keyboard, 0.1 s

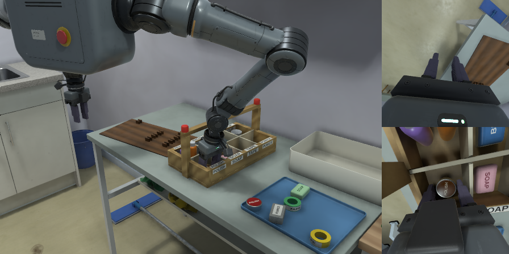R 46 629 1066, -13 98 16, 75 0 66, 55. L -474 520 1314, 0 100 0, 51 1 86, 34. Base. Camera 666, -1 40 92, 100 3 0

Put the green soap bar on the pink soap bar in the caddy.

R> a1 r16
